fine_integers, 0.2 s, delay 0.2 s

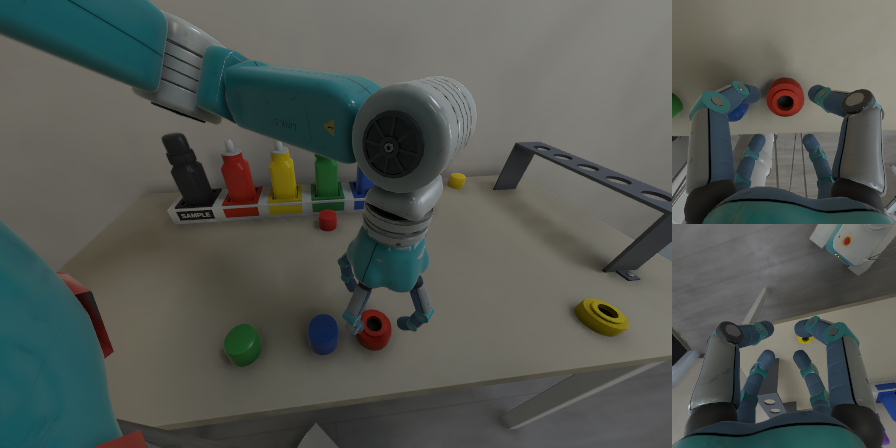R 441 -283 246, 2 0 -100, 27 96 0, 33, tips 0 -23 123, 23 0 123, 0 23 123, -23 0 123. L 310 114 73, 0 1 -100, 100 -7 -1, 65, tips 0 39 123, 39 0 123, 0 -39 123, -39 0 123. Base. Head 38 38. Camera 145 53 335, 62 48 -62, 61 -79 0
44122,-28310,24612,4263,30916,-2,3278,0,-2274,12349,2314,0,12335,0,2344,12328,-2294,0,12316,31018,11440,7297,-22832,-21373,-107,6472,0,3930,12271,3861,0,12284,0,-3882,12280,-3861,0,12262,0,0,0,6611,6636

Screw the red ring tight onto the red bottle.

44134,-28296,24604,4263,30919,-2,3257,0,-2272,12353,2303,0,12339,0,2334,12332,-2341,0,12232,30696,11086,5660,-22304,-21936,-79,6505,0,3937,12268,3892,0,12288,0,-3893,12283,-3894,0,12267,12,0,0,6604,6636
